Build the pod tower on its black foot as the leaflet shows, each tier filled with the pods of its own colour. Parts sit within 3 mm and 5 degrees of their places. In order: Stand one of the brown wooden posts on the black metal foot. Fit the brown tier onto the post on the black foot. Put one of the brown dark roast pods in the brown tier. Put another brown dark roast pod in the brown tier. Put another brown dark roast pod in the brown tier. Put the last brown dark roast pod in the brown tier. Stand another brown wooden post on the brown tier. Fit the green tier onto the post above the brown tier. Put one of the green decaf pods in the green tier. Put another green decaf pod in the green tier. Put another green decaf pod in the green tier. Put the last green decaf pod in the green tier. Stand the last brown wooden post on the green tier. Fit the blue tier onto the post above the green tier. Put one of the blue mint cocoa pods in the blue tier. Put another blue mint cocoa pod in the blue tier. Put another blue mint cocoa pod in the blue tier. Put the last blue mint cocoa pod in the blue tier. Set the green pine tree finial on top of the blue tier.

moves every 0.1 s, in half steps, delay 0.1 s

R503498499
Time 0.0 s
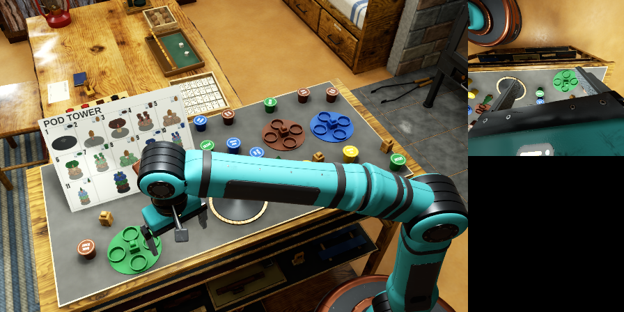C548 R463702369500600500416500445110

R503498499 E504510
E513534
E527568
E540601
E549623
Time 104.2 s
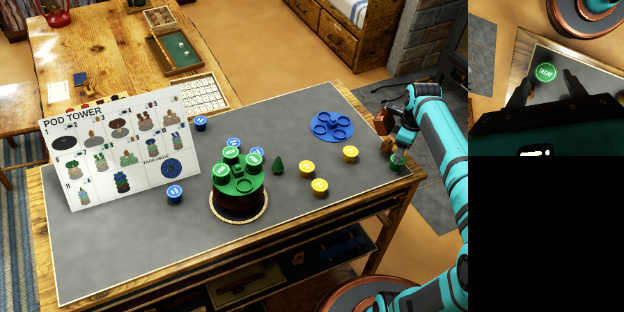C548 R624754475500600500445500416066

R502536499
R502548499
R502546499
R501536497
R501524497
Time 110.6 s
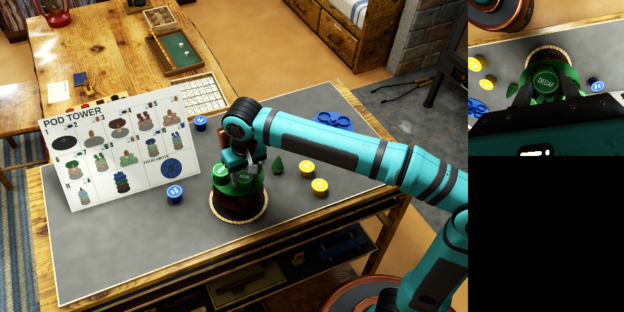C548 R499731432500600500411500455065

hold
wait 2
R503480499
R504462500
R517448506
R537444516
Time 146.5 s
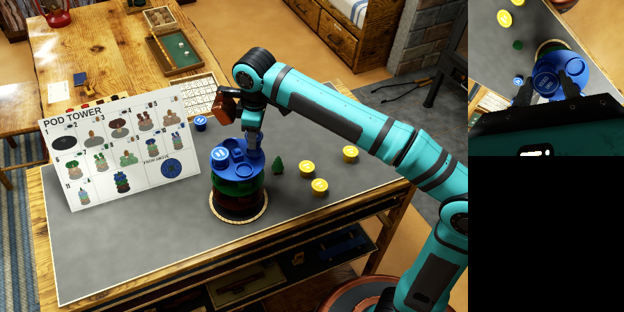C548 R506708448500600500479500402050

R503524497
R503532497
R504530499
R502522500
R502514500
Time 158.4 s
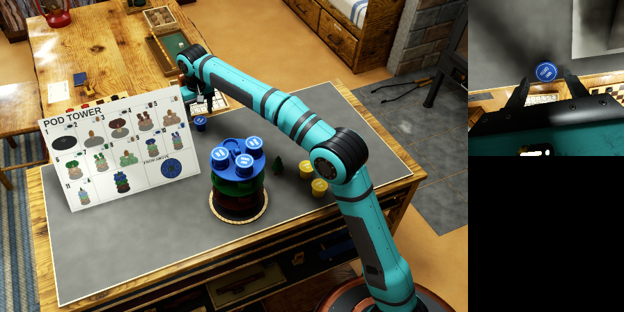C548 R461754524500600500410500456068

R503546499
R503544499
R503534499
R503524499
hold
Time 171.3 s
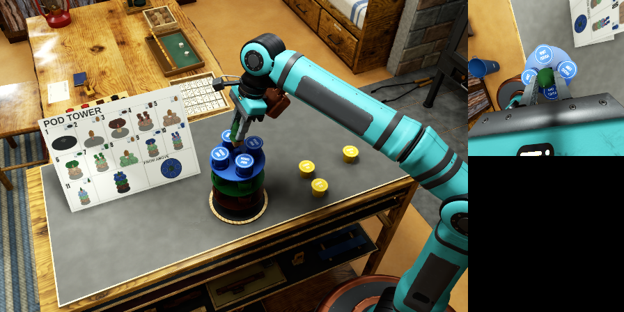C548 R494696443472595488462500592031

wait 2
R501506498500496500500
R501514498500494500500
R500524500500494500500
R503528499
R503528499
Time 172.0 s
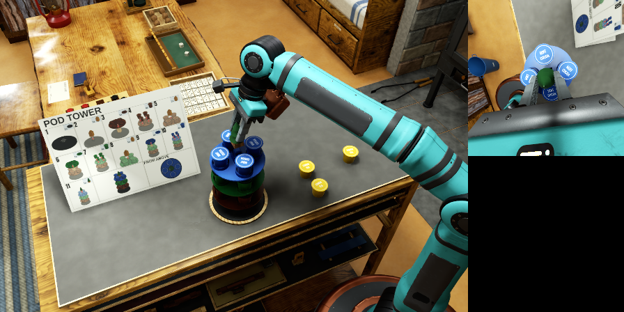C548 R494699443472595487459500591031

R503524499500498500500
R503520499
R503516499
R503516499
R503516499
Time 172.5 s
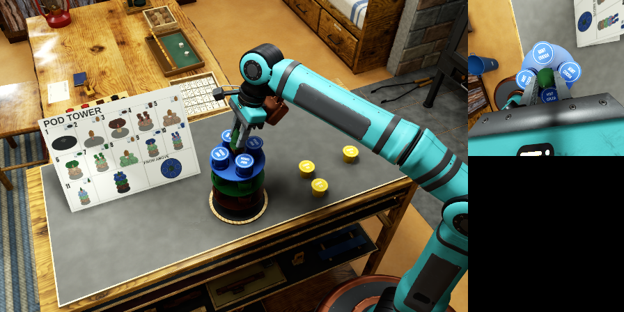C548 R494703443472595487458500591031

R503516499
R503512499
R503506499
hold
hold
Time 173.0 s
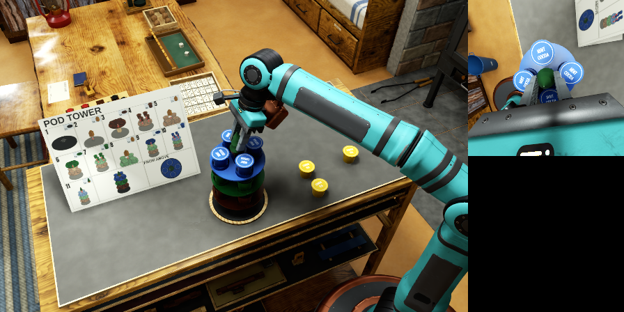C548 R494706443472595487458500591031

R501500498500500500519
hold
hold
hold
R503486499
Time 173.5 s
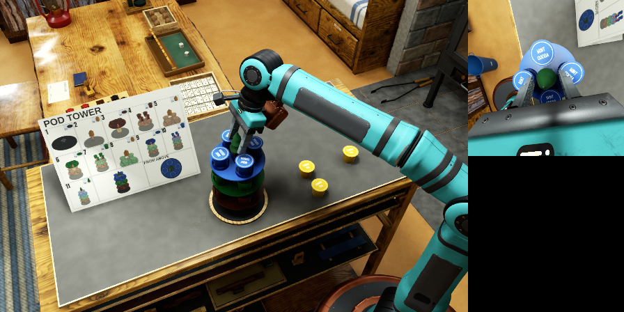C548 R494707443472595487458500591050

R504466500
R504440500
R505414498
R518402489
R545402474
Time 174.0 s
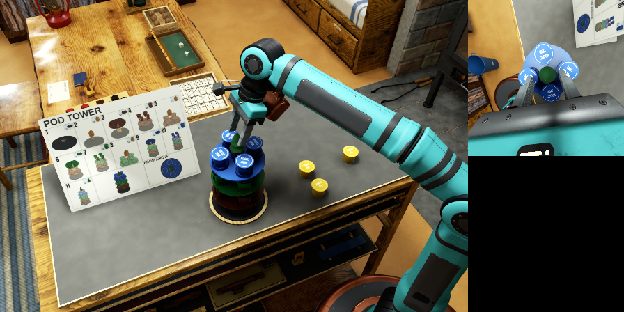C548 R494697443472595487458500591050

R573412457500500500540
R597426443500500500540
R596442445500500500540
R577462456500500500522
R550478472
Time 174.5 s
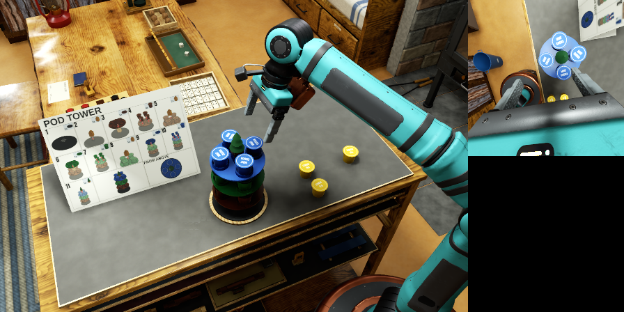C548 R509682435472595487458500591100

R526488486
hold
hold
R503498497
hold
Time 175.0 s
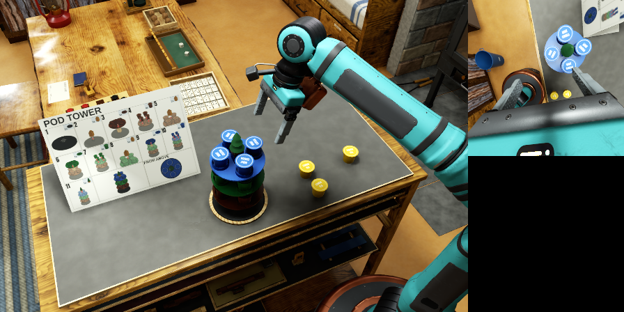C548 R514680432472595487458500591100

hold
hold
hold
hold
hold
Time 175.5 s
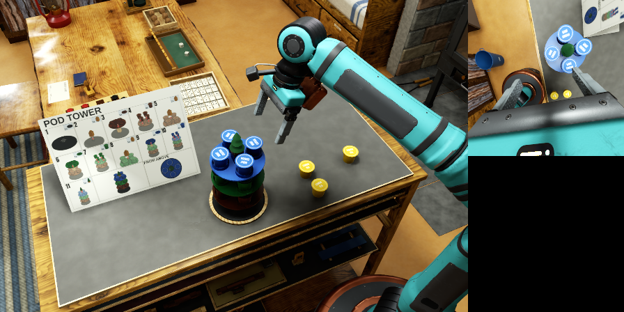C548 R514680432472595487458500591100

done
